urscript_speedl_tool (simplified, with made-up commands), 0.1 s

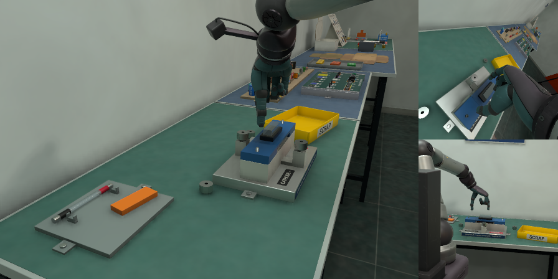R 104 207 681, -1 100 0, 10 0 99, 53, tips 15 0 124, 15 93 126, 6 44 74, -10 40 66, -21 39 60. Camera 346, 0 36 93, 100 0 0

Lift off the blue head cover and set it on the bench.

speedl(in_tool([-0.058, 0.076, 0.068, 0.00, -0.02, 0.81]), a=5)
rq_move(116)
set_thumb([0.000, 0.000, 0.000])
set_index([0.000, 0.000, 0.000])
set_middle([0.000, 0.000, 0.000])
set_ring([0.000, 0.000, 0.000])
set_little([0.000, 0.000, 0.000])
